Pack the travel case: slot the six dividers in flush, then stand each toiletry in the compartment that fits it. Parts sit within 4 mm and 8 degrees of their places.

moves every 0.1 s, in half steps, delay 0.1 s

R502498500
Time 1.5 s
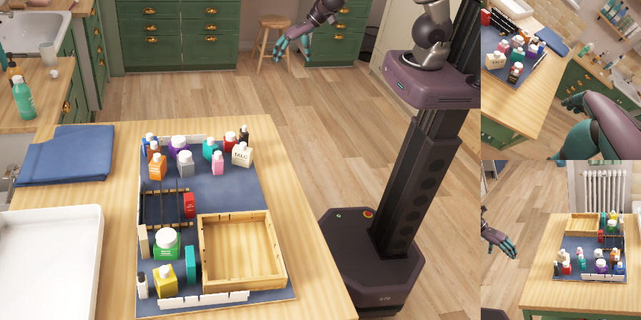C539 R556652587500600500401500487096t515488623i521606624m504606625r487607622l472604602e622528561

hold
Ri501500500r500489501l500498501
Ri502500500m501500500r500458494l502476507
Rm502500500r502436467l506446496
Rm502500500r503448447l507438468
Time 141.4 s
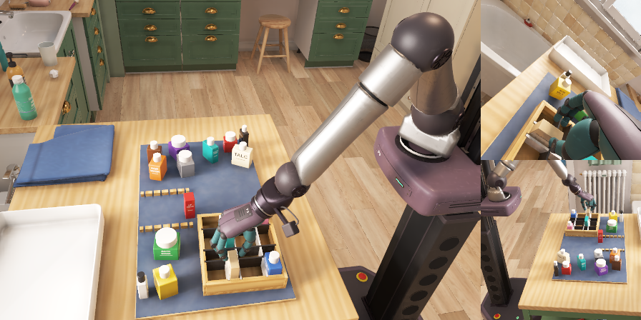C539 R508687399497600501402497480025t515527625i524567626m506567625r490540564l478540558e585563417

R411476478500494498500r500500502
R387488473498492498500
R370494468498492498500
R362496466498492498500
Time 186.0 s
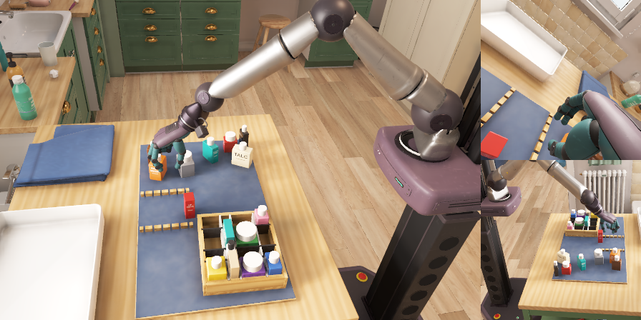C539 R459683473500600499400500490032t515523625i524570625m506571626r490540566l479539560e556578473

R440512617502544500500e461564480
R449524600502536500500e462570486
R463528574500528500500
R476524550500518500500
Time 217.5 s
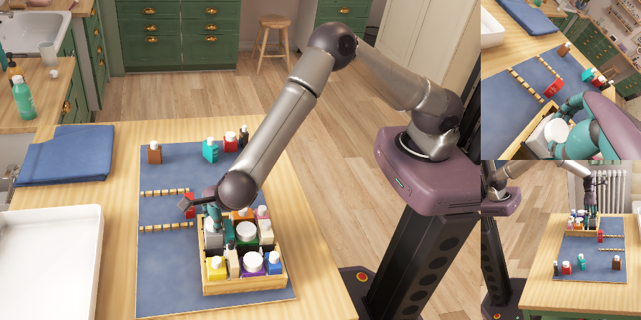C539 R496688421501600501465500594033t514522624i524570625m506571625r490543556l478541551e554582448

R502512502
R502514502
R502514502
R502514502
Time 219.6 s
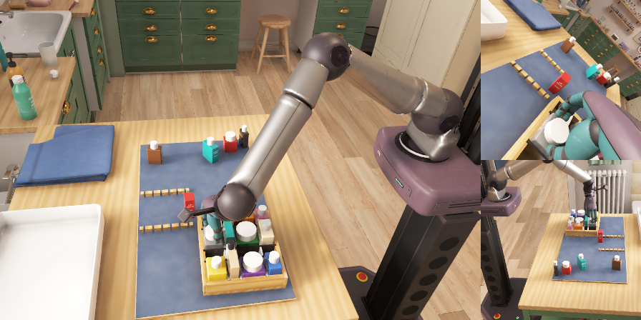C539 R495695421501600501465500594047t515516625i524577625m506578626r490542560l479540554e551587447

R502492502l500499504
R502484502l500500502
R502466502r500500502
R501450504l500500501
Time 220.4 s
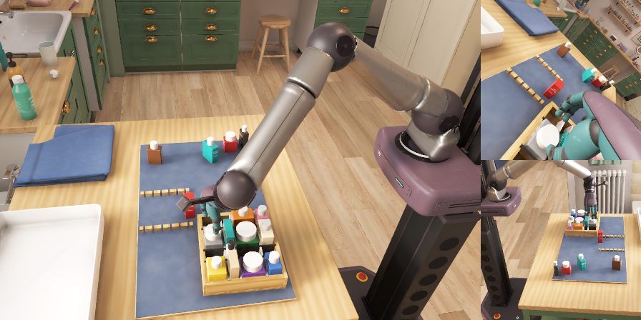C539 R494686424501600501466499594044t515517625i524576626m506576626r490540566l478539560e554581451

R444490597500510502500t500501500i500499500m500499500
R437496610502510502500
R439504610502510502500e486518538
R445512601502510502500
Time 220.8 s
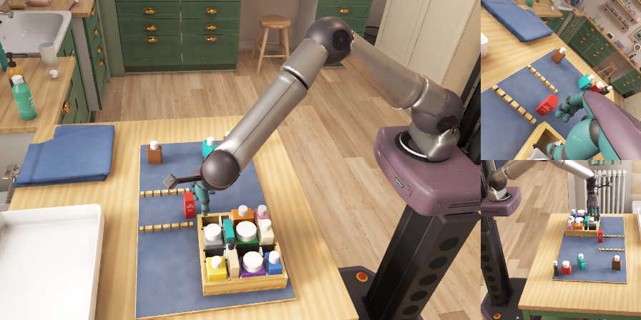C539 R486685436501600501470499595042t515518625i524575625m506575625r490540566l478539560e553582456

R456518579500508502500
R468522557500506502500
R481516535
R492510519
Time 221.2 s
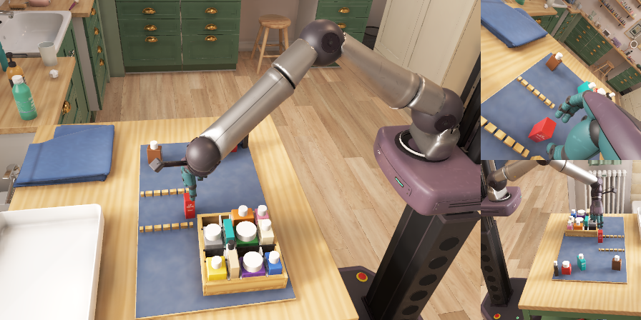C539 R478687450500600501475499597041t515518625i524575625m506575625r490540566l478539560e551585461

hold
hold
hold
hold
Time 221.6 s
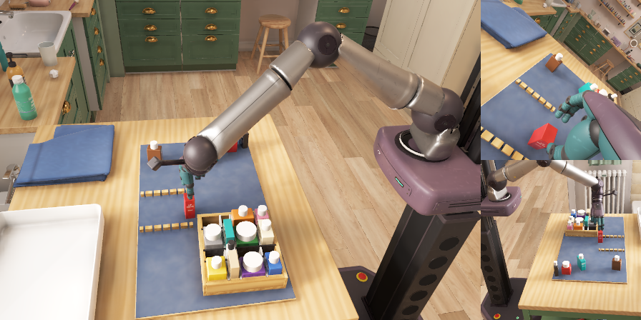C539 R477689452500600501475499597041t515518625i524575625m506575625r490540566l478539560e550587462

R502516500
R502532500
R502542500
R502540500
R502530502
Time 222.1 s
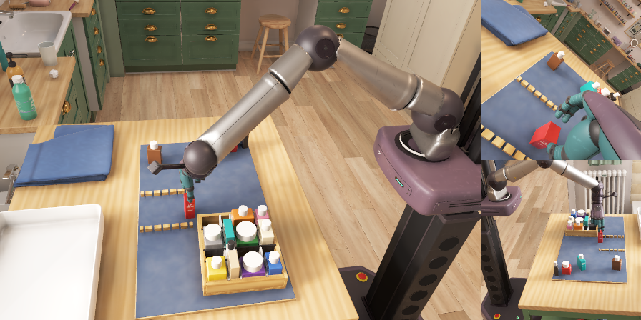C539 R477693452500600501475499597041t515518625i524575625m506575625r490540566l478539560e548590461

R502520502t500506500i500494500m500494500
R502512502t500512500i500488500m500488500
R502506500t500512500i500488500m500488500
Rt500504499i499498499m500498499
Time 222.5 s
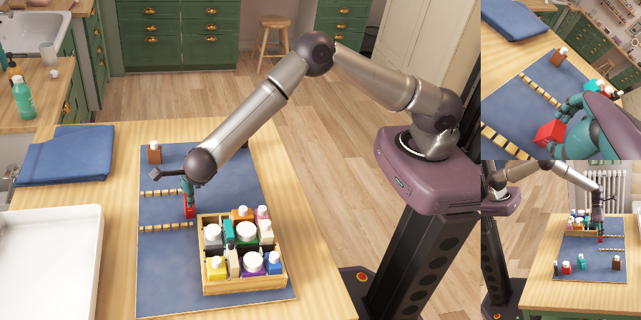C539 R477697452500600501475499597031t515523625i524570626m506570626r490540566l478539560e548592461

Rt501511496i499497498m500497497r500500498l501501498
Rt502519494i499494497m499495496r500500497
Ri499492498m499493497l501500497
Ri499491498m499491498r500500497l500500497
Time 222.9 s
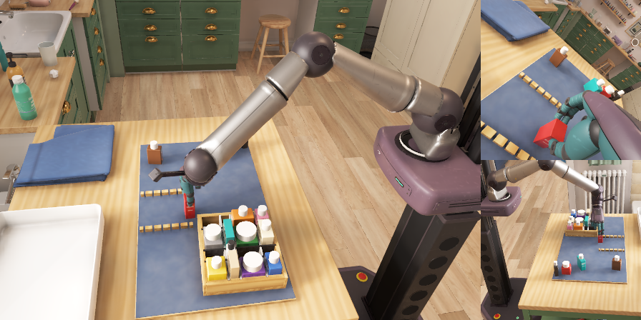C539 R477697452500600501475499597028t515525624i524569625m506569625r491540564l479540558e548592461

Rr500500497
Rl500500498
R504490501i499491498m500492497r499500497l501501498
R504478499500498500500
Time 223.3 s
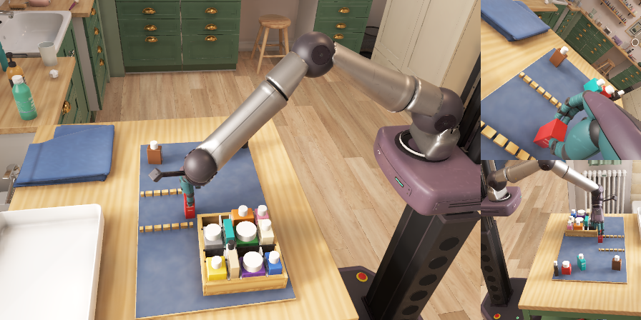C539 R477697452499600501475498597027t515526624i524568625m506568625r491540561l479540555e548592461

R511454494500492500500r500501497l500501498
R521430488500486500500
R537406479500474500500r500501498l500500498
R549390469500464500500
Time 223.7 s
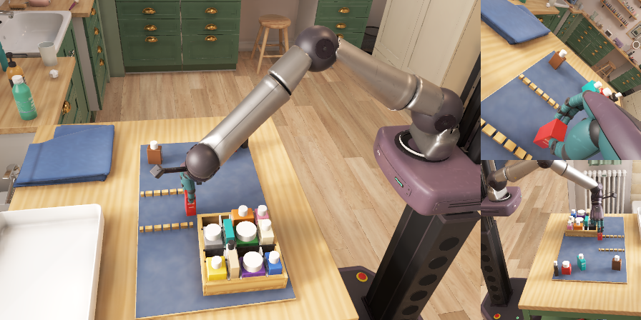C539 R479690450499600501471498596027t515526624i524568625m506568625r491541558l479541553e551584462

R560388463500456500500
R565396458500452500500t501517496r499501499l500501499
R568418456500450500500
R568440454500448500500
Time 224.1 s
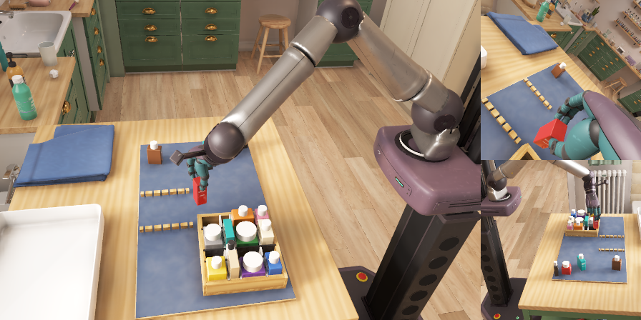C539 R488673444499600501449498586027t515525624i524568625m506568625r490542557l478541551e563567465

R568464454500448500500
R570482455500448500500
R570492455500448498500
R570496455500448498500
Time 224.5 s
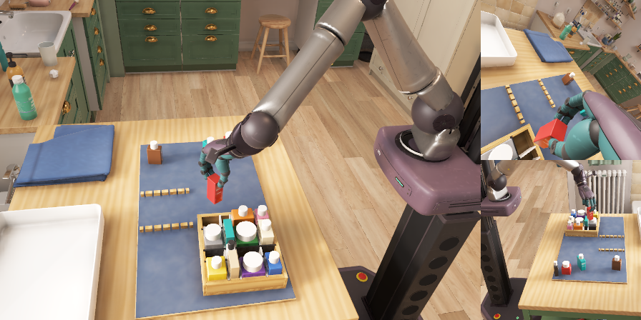C539 R497667438498600501430498571027t515525624i524568625m506568625r490542556l478542551e570560466

R570498455500448500500
R570500455500448500500
R570500455500448500500
R568498454500450500500
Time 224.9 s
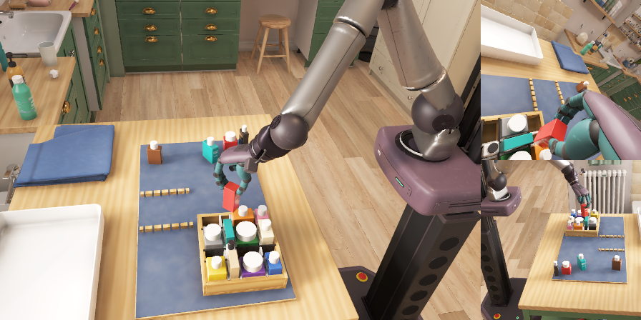C539 R507667430498600501412498548027t515525624i524568625m506568625r490542556l478542551e577554466

R568498456498450500500
R568498454498448500500
R570500455498448500500
R570500457500448500500
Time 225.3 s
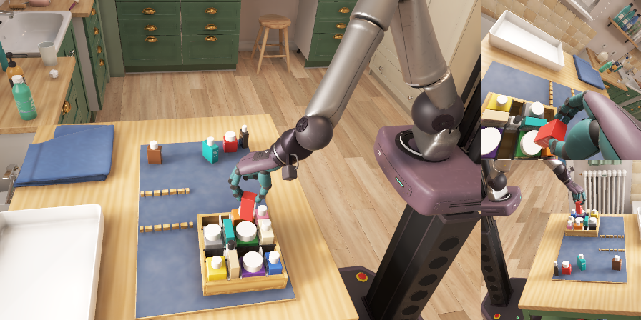C539 R518667423498600500403498522027t515525624i524568625m506568625r490542556l478542551e583550467

R565508460500452498500
R556518464500458498500
R544538472500468500500
R531556480498476500500
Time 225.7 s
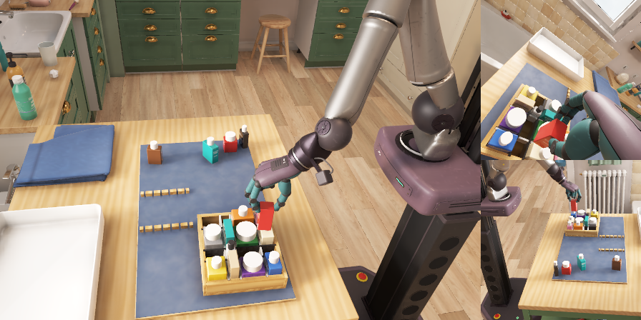C539 R528668416498600500400498495027t515525624i524568625m506568625r490542556l478542551e587548467

R520568490
R509570496
R506560499
R504544501
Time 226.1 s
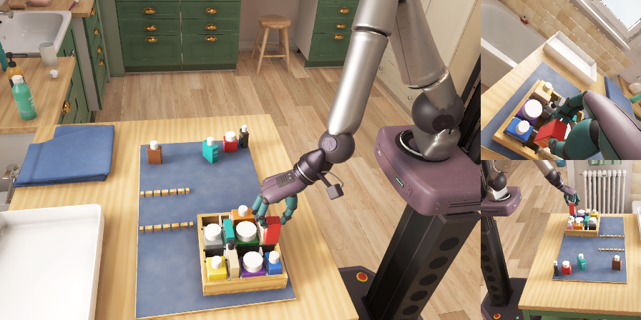C539 R532679413499600500401499485027t515525624i524568625m506568625r490542556l478542551e575555467

hold
R502512502t500517495r500501499
R502504502
hold
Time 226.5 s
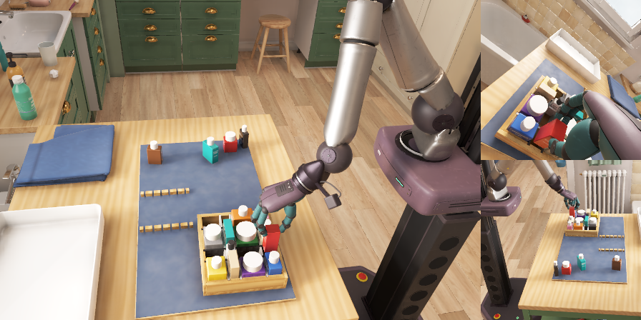C539 R532683413499600499401498485027t515525624i524568625m506568625r490542556l478542551e572558467

hold
hold
R502500502
R500504502500502498500
R500508502498504498500
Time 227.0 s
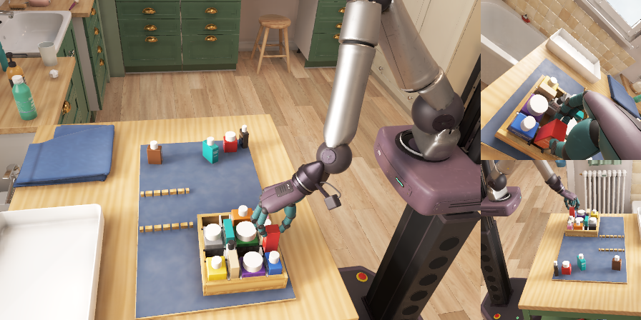C539 R532684413499600499401499485027t514526624i524568625m506568625r490543556l478542551e572558467

R500510502
R502512502
R502512502
R502514500
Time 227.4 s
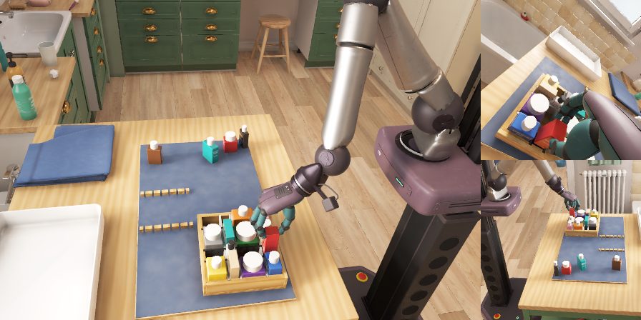C539 R532686413500600499401499487027t514526624i524568625m506568625r490543556l478542551e571559467

R502514500
R502514500
R502514502
R502516502
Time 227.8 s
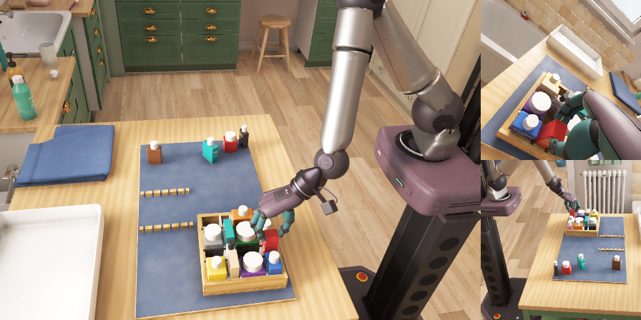C539 R532688413500600499401500487027t514526624i524568625m506568625r490543556l478542551e568562466

R502514502t502517495
R502514502
R504514501
R504516501
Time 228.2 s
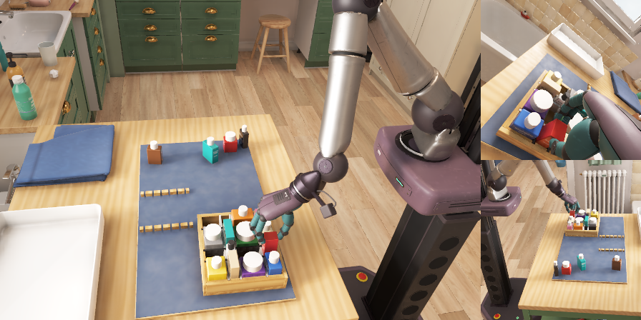C539 R532691413500600499401499487027t514526624i524568625m506568625r490543556l478542551e566564466

R502514500
R502514502
R502514502e485518505
R502514502e485518505
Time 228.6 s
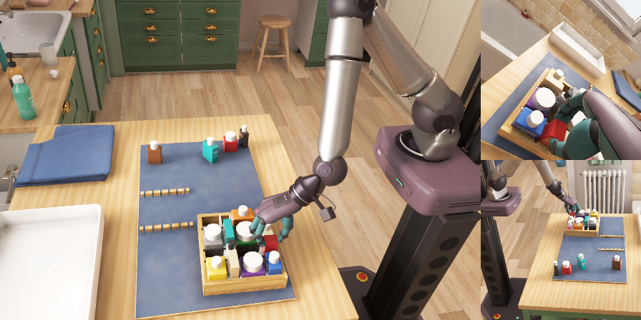C539 R532693413500600499401500487027t514526624i524568625m506568625r490543556l478542551e564566466

R502512502e487516504
Re492512500
Rt502516496i499492498
Rt501507499i499496499m500497499
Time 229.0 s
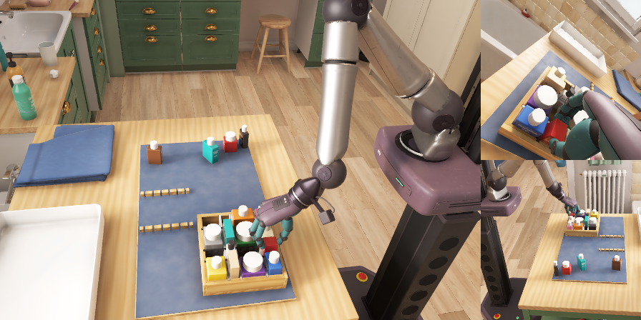C539 R532695413500600499401499487027t515526624i524568625m506568625r490543556l478542551e562568467

Rt500499500i500501500m500501500
Rt500498500i500503500m500503500
Rt500497500i500504500m500504500
hold
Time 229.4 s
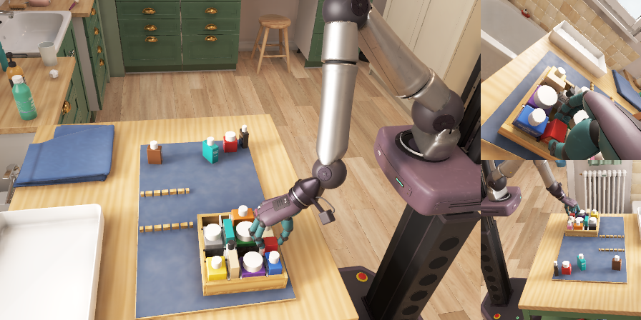C539 R532695413500600499401499487033t515523624i524571625m506571625r490543556l478542551e562568467

Rr500500501
Rt500499500i500501500m500501500r500499502l500499501
Rt500499500r500498506l501498505
Rr500499504l500498504
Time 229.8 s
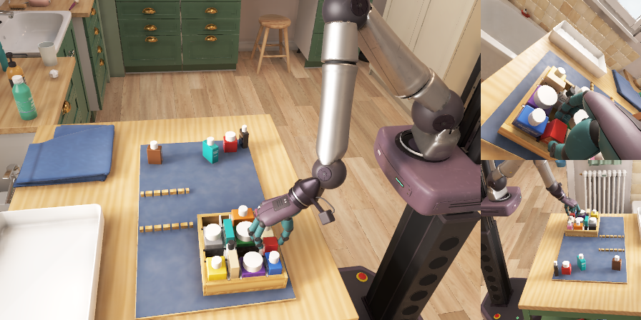C539 R532695413500600499401499487036t515521624i524573625m506573625r490541558l478541552e562568467

R502490500r500499506l501498504
R502482500r500499505l501498503
R500466502r500499505l501499503
R496452507500502500500r500500502
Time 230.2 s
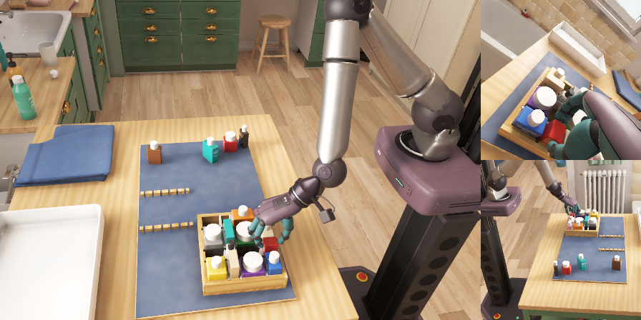C539 R532693413500600499401499487037t515521624i524573625m506573625r490540565l479538557e564566467

R486450522500504500500r500500501
R470458537500510500500t500502500i500498500m500498500l500501502
R449474559500514500500t501503500i500499500m500499500l500501501
R429486580500520500500t500501500e514492533
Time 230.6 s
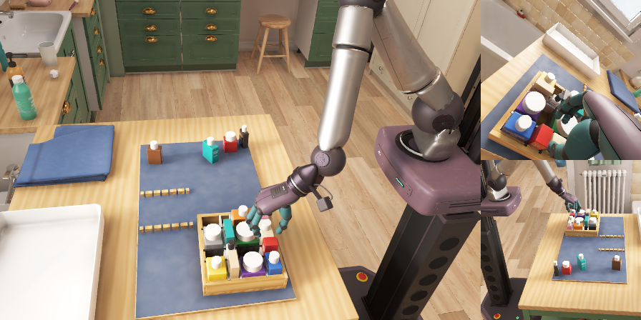C539 R528686418500600499400499491034t515522624i524572625m506572625r490540566l479539559e570560468

R416494595500524500500t501504500i500498500m500498500e507502538
R408496604500528500500t500500501i500499500m500499500e501506537
R405498608500528500500t500505500i500498500m500498500e498510532
R405498610500528500500t500499500e495512527
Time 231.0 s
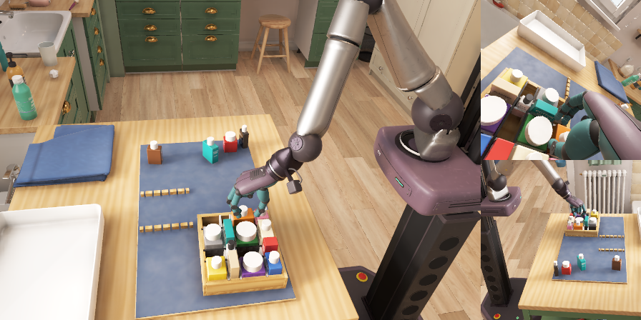C539 R514686433500600499400500505031t515524625i524570625m506571625r490540566l479539559e571560474

R403498609502528500500e489514522
R403498609502528500500t500498500
R403498607502528500500
R403498609500528502500
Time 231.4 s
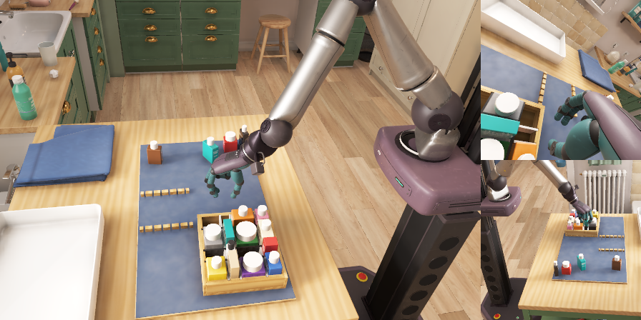C539 R498686450500600500402500520030t515524624i524569625m506570625r490540566l479539559e569563477

R405498610500528502500
R405498610500528502500
R405496608500528500500e470546537
R403496607502528500500e469554543
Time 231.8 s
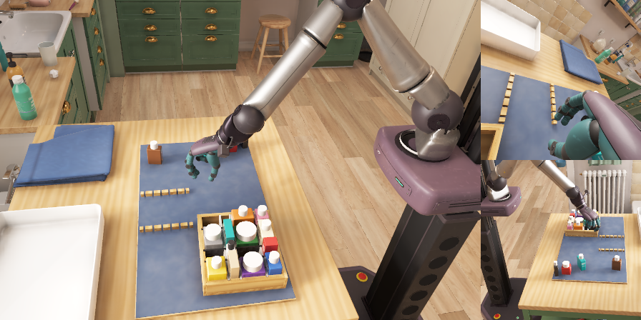C539 R484686465500600499406500533030t515524624i524569625m506570625r490540566l479539559e566566480

R403498607500528500500
R405498610500528500500
R405498610500528500500
R405498608500528502500
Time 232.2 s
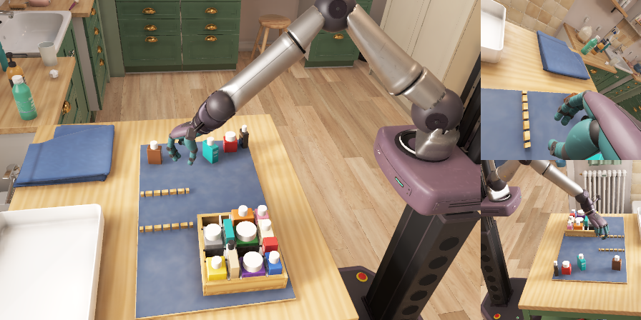C539 R466686484500600499413501549030t515524624i524569625m506570625r490540566l479539559e560578489

R405498608502528502500
R406500606502528502500
R413502597502526500500
R426506585500522500500
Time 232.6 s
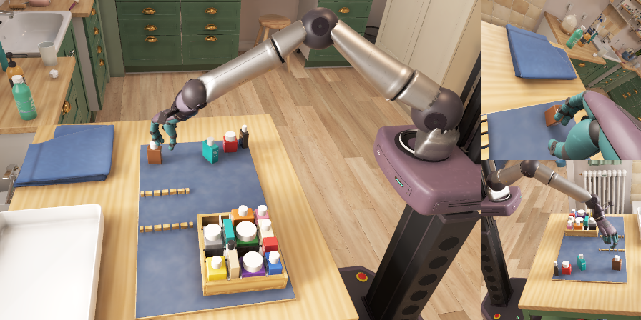C539 R451686500500600500421500561030t515524624i524569625m506570625r490540566l479539559e554593493

R446510565500518500500
R465516542
R483514523
hold
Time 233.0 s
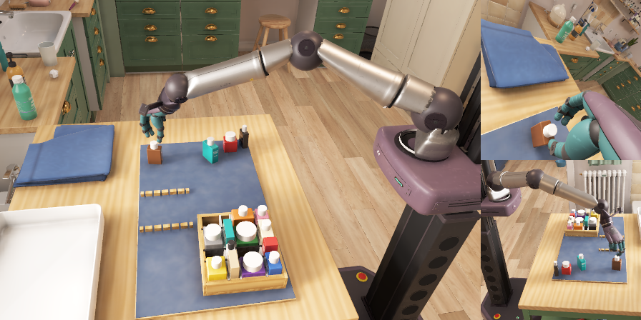C539 R444688509501600499426501567030t515524624i524569625m506570625r490540566l479539559e550605493

R499502504502502502500
hold
R502500500
hold
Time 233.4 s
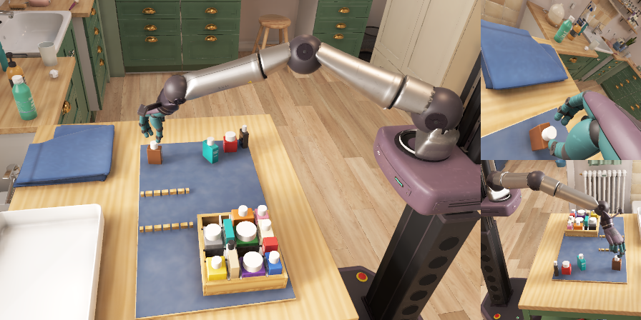C539 R443689510500600500426500568030t515524624i524569625m506570625r490540566l479539559e549606492

hold
hold
R502498498
R503498496
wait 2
R502496498
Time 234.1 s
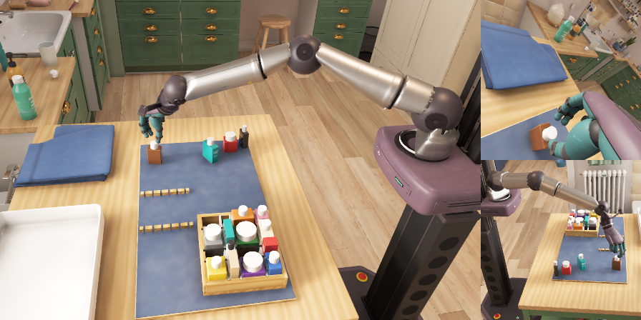C539 R443689509500600500426500568030t515524624i524569625m506570625r490540566l479539559e549606492

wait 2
R502498498
R502502498
R502510498
R502520498500498500500
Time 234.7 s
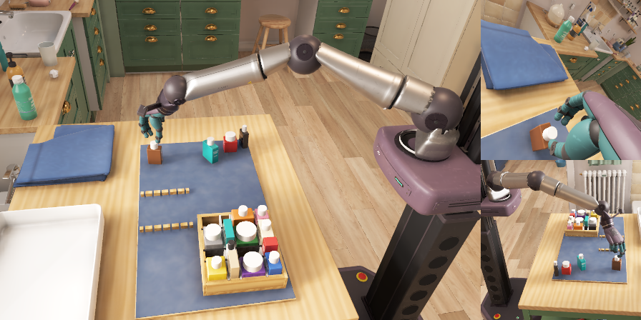C539 R443689509500600500426500568030t515524624i524569625m506570625r490540566l479539559e549606492

R502528498
R502530498
R502524498
R502516498t500509500i500492500m500492500
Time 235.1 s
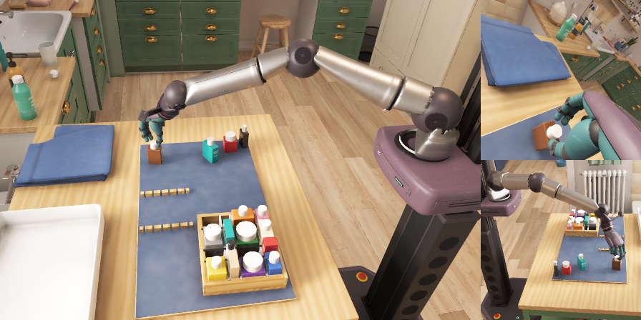C539 R443693509500600500426500567030t515524624i524569625m506570625r490540566l479539559e549609492

R502510498t500512500i500489500m500489500
Rt500509500i500491500m500492500
Rt500505498i500499499m500499499
Rt501512495i499498498m500496497r500500498l500500498
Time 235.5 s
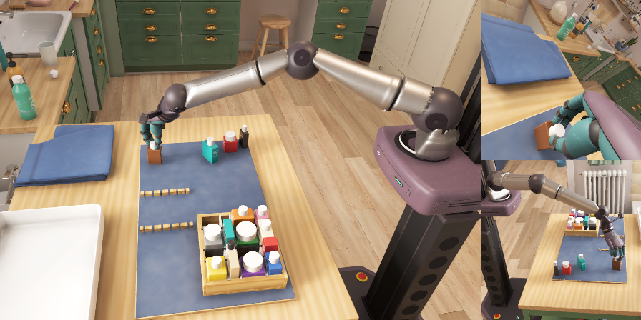C539 R443695509500600500426500567017t515530625i524561626m506563626r490540566l479539559e548610492

Rt502517494i499496498m500493496r500500497l501500497
Rt501511497i499496499m500494498
Rr500500497l501501497
Rr500500497
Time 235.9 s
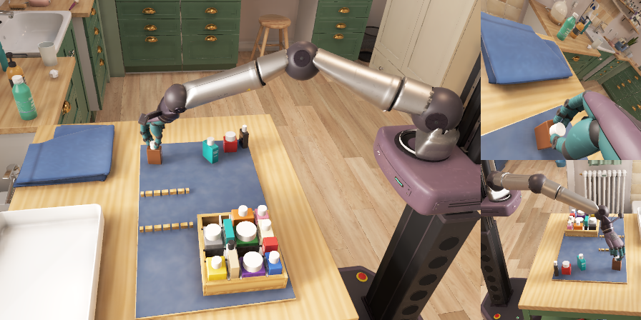C539 R443695509500600500426500567015t515532624i523562625m506564625r490540563l479539556e548610492

R504496501l500500498
R504490501r500500497l500500498
R504476499
R505456495r500501497l500501498
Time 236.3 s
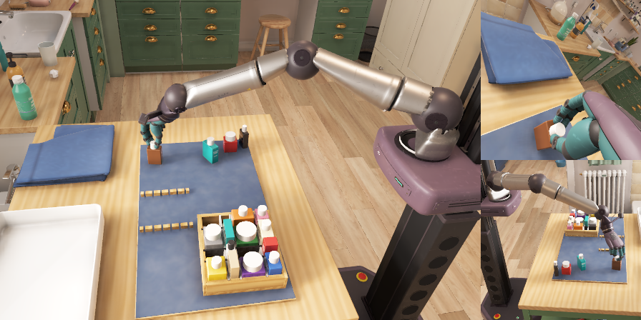C539 R443694509500600500426500567016t515532624i523562625m506564625r490540559l479540553e549609492

R511434484
R521414465500498500500
R531400445t500510497m500493497r500501499l500501499e525404487
R544402421500496500500t500512496i499495498e531392478
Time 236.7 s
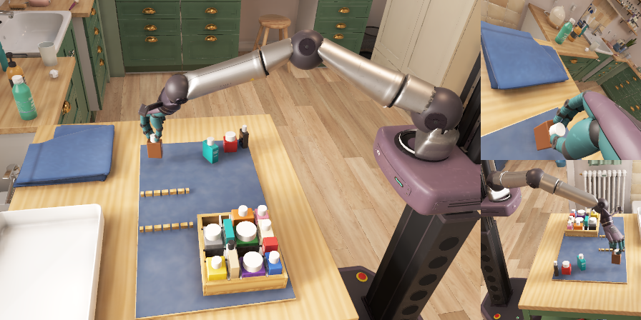C539 R445685506500600500425500567016t515532624i523562625m506564625r490541557l478541552e550603492

R556416403500496498500t501514496i499494498m500492497r500501499l500501499
R563438390500496498500t501515495i499493498m499491496r499501499
R566458385500494498500t501516495i499494498
R567476381r500502499
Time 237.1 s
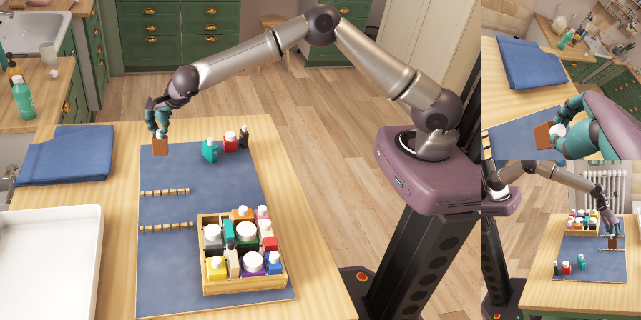C539 R454671489500600500424500565014t516533624i523560624m506564625r490542556l478542551e557582487

R567488381500494500500
R567496381
R568498383498494500500
R568498383
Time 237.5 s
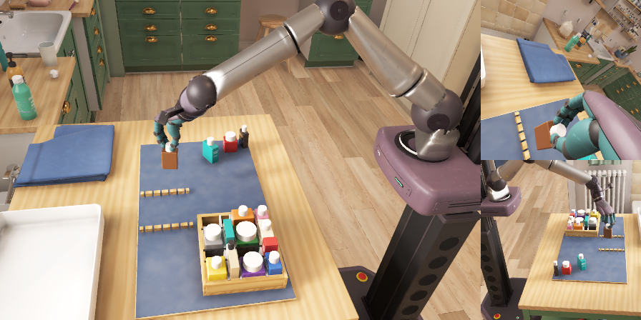C539 R463670472500600501422499563014t516533624i523560624m505564625r490543556l478542551e560575482

R566498383498494500500
R567498381e514470442
R567498381500494498500
R567498381t499515495i500496499m500490496
